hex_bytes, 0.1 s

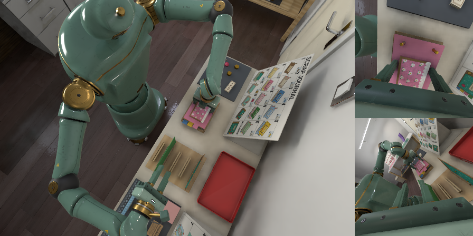R -50 699 27, 42 33 84, 58 62 -53, 30. L 125 866 344, 0 100 2, 86 1 -50, 83. Base. Camera 920, 0 95 31, 100 0 0

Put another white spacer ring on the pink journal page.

7C48077D27DD7EB786B958097F877B8008008003EA800800800
